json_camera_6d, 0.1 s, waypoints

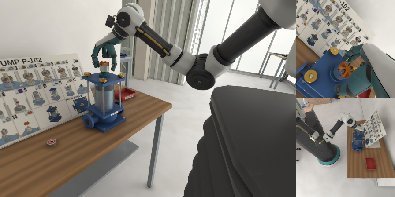R -177 -133 664, -10 91 41, -91 -25 33, 62, tips 15 9 124, 24 85 125, 6 86 125, -10 40 66, -22 40 59. Base. Camera 435, 10 -90 -42
{"arm": {"position": [-0.177, -0.133, 0.664], "rotation": [-0.399, 0.342, -0.851, -0.912, -0.249, 0.327], "gripper": 0.062, "thumb": [0.015, 0.009, 0.124], "index": [0.024, 0.085, 0.125], "middle": [0.006, 0.086, 0.125], "ring": [-0.010, 0.040, 0.066], "little": [-0.022, 0.040, 0.059]}, "base": [0.000, 0.000, 0.000]}

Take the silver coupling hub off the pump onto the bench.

{"arm": {"position": [-0.178, -0.133, 0.664], "rotation": [-0.399, 0.342, -0.851, -0.911, -0.249, 0.327], "gripper": 0.023, "thumb": [0.015, 0.028, 0.125], "index": [0.024, 0.066, 0.125], "middle": [0.007, 0.064, 0.125], "ring": [-0.010, 0.040, 0.066], "little": [-0.021, 0.039, 0.060]}, "base": [0.000, 0.000, 0.000]}
